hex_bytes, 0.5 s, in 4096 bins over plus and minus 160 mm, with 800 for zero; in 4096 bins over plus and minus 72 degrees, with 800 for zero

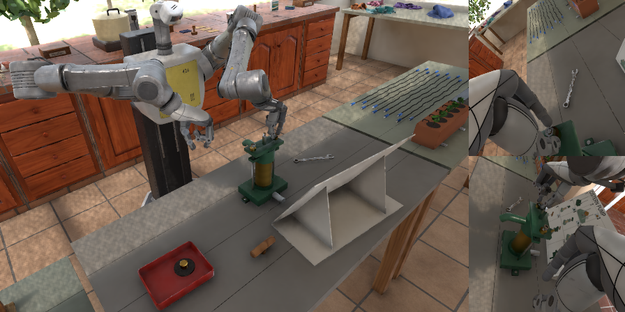R -117 501 788, 0 100 0, 98 0 18, 11, tips 15 31 134, 16 70 135, 7 47 80, -11 43 71. L 122 542 912, 0 100 0, -61 0 -79, 7, tips 16 -34 134, 17 -67 135, 7 -47 80, -11 -44 71. Base. Camera 765, -2 57 82, 100 3 0

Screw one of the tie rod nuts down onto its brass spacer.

800800800800800800E418008008008008008008008008008008008007FB8007FD8047FE895FFC8087CE80180580B805800800800800800800800800800
